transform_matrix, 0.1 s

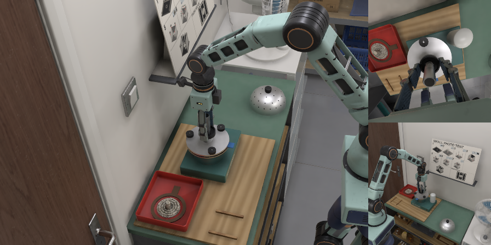R 526 -109 1028, 0 0 -100, -11 -99 0, 55. Base. Camera 257 1007 2188, 21 -68 -70, -97 -22 -8
matrix: 0.994 -0.107 -0.001 0.526 -0.107 -0.994 0.002 -0.109 -0.001 -0.001 -1.000 1.028; gripper: 0.055
base: 0.000 0.000 0.000

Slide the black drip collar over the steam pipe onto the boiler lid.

matrix: 0.994 -0.107 -0.001 0.526 -0.107 -0.994 0.001 -0.109 -0.002 -0.001 -1.000 1.029; gripper: 0.074
